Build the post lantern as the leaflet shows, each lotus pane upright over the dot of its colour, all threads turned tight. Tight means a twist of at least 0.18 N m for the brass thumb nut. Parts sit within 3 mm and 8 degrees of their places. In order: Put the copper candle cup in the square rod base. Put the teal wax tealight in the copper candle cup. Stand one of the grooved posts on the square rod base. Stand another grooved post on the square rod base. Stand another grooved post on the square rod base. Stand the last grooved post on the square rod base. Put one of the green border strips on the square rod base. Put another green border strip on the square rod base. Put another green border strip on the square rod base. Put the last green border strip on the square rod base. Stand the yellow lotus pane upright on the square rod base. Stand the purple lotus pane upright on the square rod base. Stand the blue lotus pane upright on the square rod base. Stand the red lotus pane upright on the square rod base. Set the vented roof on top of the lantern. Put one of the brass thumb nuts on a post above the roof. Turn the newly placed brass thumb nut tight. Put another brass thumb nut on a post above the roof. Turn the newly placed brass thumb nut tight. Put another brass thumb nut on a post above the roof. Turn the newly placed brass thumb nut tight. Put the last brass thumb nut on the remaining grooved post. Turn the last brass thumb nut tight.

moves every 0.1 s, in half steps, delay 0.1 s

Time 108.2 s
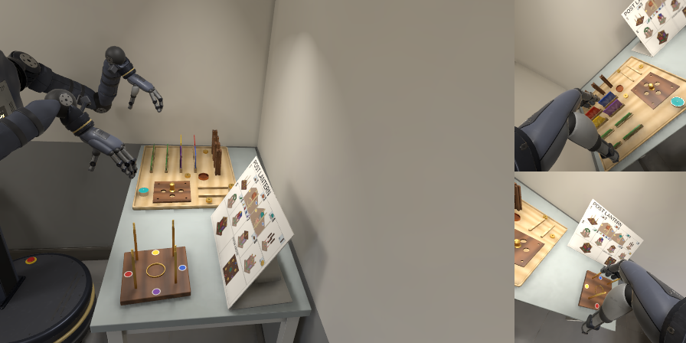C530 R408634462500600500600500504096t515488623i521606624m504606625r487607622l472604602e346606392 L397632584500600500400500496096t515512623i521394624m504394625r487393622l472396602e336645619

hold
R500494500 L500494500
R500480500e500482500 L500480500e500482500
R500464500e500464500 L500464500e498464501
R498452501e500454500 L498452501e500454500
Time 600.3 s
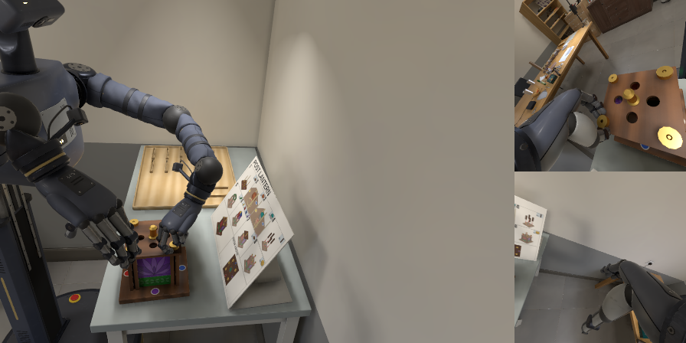C530 R447601354500600500596500473096t515488623i521606624m504606625r487607622l472604602e362588320 L461663421500600501553500585026t516474624i524432625m506433625r490458556l478459551e446609511

L499500498498418499500m500499500r500501506l500501503
L500500500499422498500t499501500r500501505l501502506e501486535
L498500501500424500500m500499500l500500503e493524520
L498500501498420501500i499499500r500500502l500500503e483566506
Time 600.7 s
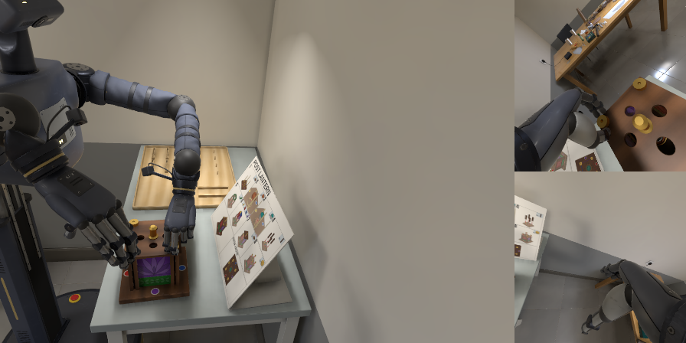C530 R447601353500600500596500473096t515488623i521606624m504606625r487607622l472604602e362588320 L461663421500600501493500600028t516475624i524432625m506432625r490460561l478460555e447605522

L500498500500410500500t500501500r500500502l500500502e480572487
L502500499500400500500r500500502
L501500498500396500500r500500502
L499500498502394499500t500496500i500504500m501504500r500500503l501501502
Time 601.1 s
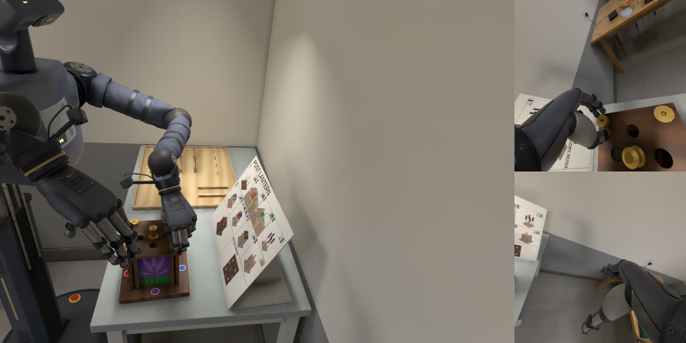C530 R447601354500600500596500473096t515488623i521606624m504606625r487607622l472604602e361588320 L461663421499600500433500574030t515475624i523431625m506431625r490460563l478460558e443618520

L499500498502392499500e495502410
L498500501502406499500t500496500e499484418
L501498502504442499500t500496500i500504500m500504500e501482446
L501500502504492499500t500499500i500499500m499500500
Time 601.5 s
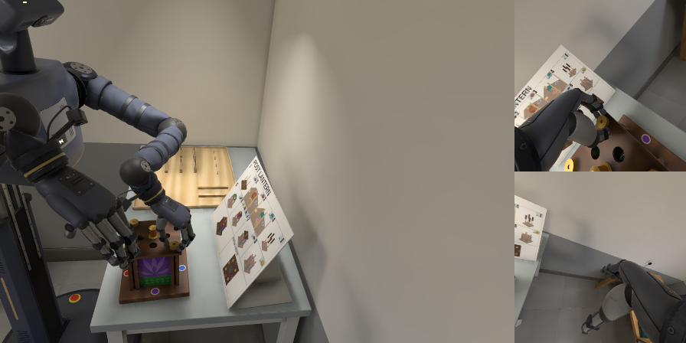C530 R447601353500600500596500473096t515488623i521606624m504606625r487607622l472604602e362588320 L461663420500600498400500508023t515473624i523434625m507435625r490460566l479461560e442620504

L501502502502548499500t501493498i500502499m499503499r500500498l500499498e512478540
L501502504501588502500t501486496i499504499m500505498r500500497l501500497
L501500504501604502500t501484495i499506498m500507497l501500497
L501500504500604500500i499506499m500507498r500500497l501500497e509474576
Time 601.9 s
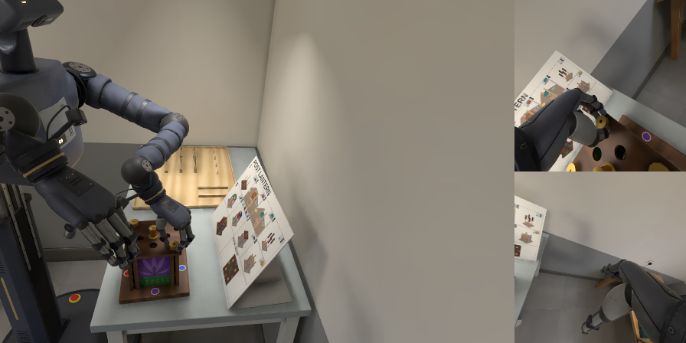C530 R447601353500600500596500473096t515488623i521606624m504606625r487607622l472604602e361587320 L461663420499600500406500533020t517471624i523436624m506436625r490460564l479461558e444616510

L502500501500598500500t498485496r500500497
L502500501498592501500t498486496l500500497
L500500500498584501500i499507498r500500497e510450522
L502498501498578501500l500500498e512442505
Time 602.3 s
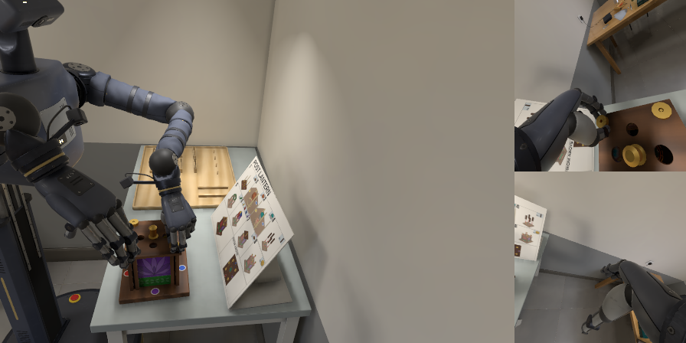C530 R447601353500600500596500473096t515488623i521606624m504606625r487607622l472604602e362588320 L461663421500600501445499584018t517470624i523437625m506437625r490460561l479461556e446611523

L504498499498574501500
L504500499498574501500t498486495m500507497r500499498l500499498
L502500499498576501500
L502500499500580500500
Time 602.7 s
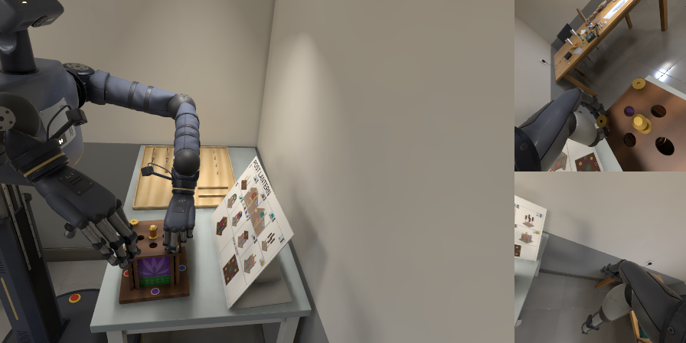C530 R447601353500600500596500473096t515488623i521606624m504606625r487607622l472604602e362588320 L461663421500600500507500600018t517470624i523437625m506437625r490460559l479461553e447605521

L502500499500592500500t497486496r500499499l500499499
L501498498501602502500
L501498498501606502500
L499498498499596502500t498491498i500504499m500504499e481478385
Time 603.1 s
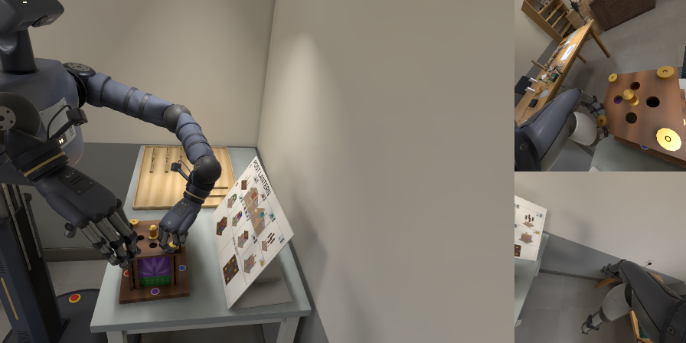C530 R447601353500600500596500473096t515488623i521606624m504606625r487607622l472604602e362588320 L461663421500600500567499574018t516469624i523437625m506437625r490459557l478459552e446610507

L499498498498562501500t500498500i500501500m500501500
L499498498500516500500t501501500i500499500m500499500
L498500499500458500500t500502500i499498500m500497500
L498500501500414500500t500503500i499497500m500496500
